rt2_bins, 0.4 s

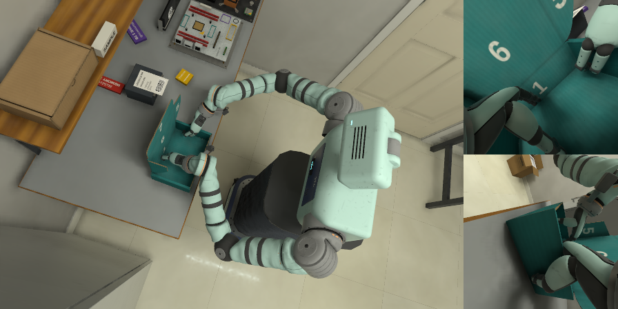R 554 -99 839, 49 6 -87, 2 100 7, 3, tips 11 32 103, 20 47 104, 4 48 104. L 545 40 844, 4 -7 -100, -100 1 -4, 81, tips 13 11 103, 18 -89 104, 3 -91 105. Base. Camera 451 331 1961, -8 -33 -94, -94 -29 19

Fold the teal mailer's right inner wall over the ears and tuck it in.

0 144 139 128 128 128 130 255 128 128 128 128 128 128 128 128 128 143 139 127 129 128 131 0 128 128 128 128 128 128 128 128 128 128 128 128
